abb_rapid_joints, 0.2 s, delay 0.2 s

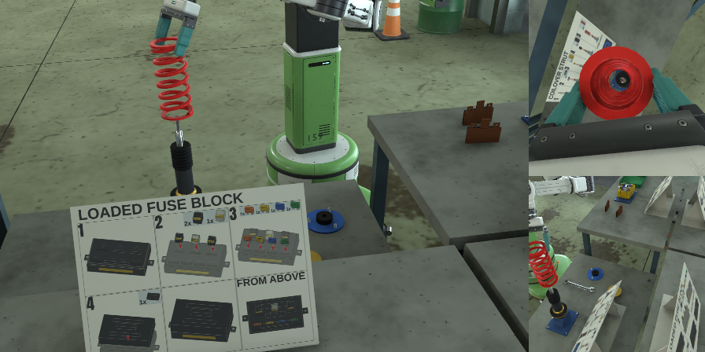R joints 35 110 78 91 94 87 -60, 506 -628 589, 18 -43 -88, -92 -38 0, 88. Torso joints 375. Base. Camera 1956 -813 1079, -82 24 -53, 30 95 -4
MoveAbsJ [34.7,109.8,78.5,91.1,94.4,87.0,-60.3], vmax, fine, tool0;
g_MoveTo 88.0;
Set_torso [374.5];
Set_base [0.0,0.0,0.0];

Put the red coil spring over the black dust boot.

MoveAbsJ [32.7,106.5,79.9,95.4,97.0,83.7,-63.2], vmax, fine, tool0;
g_MoveTo 78.8;
Set_base [-0.1,0.2,0.0];
